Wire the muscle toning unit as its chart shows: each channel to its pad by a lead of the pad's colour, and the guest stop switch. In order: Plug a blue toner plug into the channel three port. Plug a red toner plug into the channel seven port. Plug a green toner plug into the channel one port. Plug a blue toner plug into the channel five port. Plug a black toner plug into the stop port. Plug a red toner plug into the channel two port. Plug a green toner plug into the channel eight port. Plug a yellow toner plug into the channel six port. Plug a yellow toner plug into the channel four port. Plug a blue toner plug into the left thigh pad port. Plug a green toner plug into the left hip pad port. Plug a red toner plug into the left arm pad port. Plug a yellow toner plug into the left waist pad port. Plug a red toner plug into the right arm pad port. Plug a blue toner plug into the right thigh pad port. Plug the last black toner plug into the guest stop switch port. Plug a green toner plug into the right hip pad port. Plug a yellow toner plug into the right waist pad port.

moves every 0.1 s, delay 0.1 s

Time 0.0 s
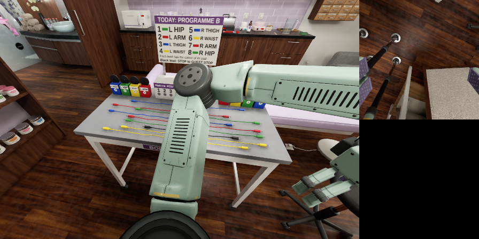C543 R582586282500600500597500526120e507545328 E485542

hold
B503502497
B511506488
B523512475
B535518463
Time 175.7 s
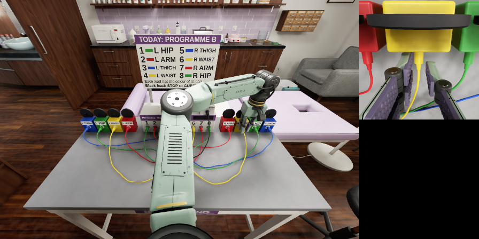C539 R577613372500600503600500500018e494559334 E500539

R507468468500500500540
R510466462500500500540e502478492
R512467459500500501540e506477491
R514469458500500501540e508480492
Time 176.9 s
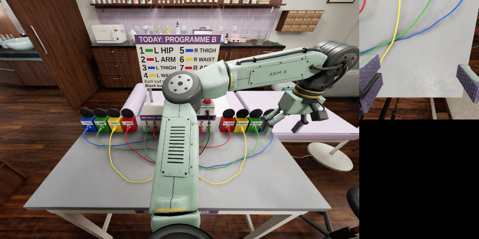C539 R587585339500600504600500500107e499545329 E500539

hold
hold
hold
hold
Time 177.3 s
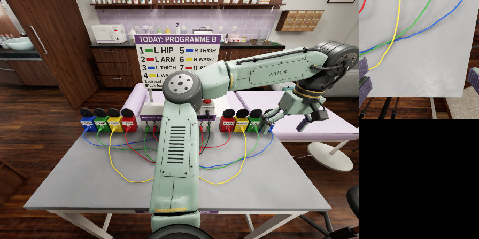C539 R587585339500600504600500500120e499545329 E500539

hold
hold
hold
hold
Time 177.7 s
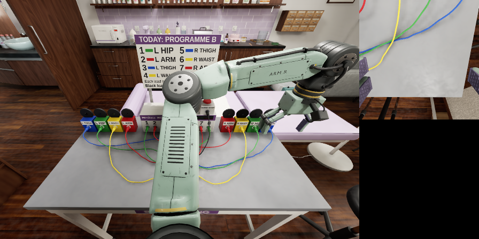C539 R587585339500600504600500500120e499545329 E500539

hold
hold
hold
hold
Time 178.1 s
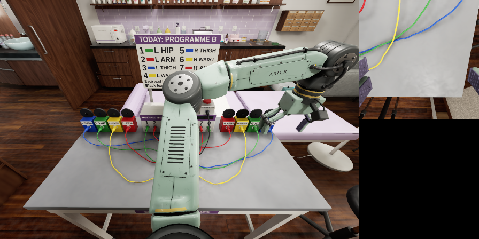C539 R587585339500600504600500500120e499545329 E500539

done
